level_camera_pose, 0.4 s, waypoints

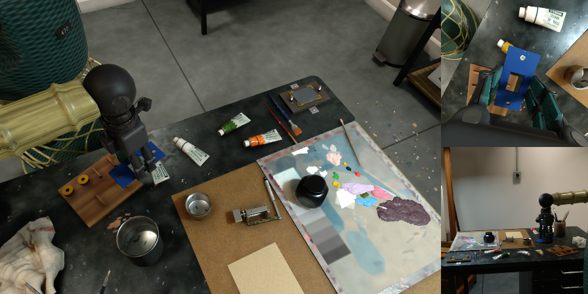R -187 640 394, -1 100 0, 71 1 -70, 55. Base. Camera 1430, 1 83 56, 100 -1 0
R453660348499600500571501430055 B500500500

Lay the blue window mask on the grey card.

R485657369500600501564501423050
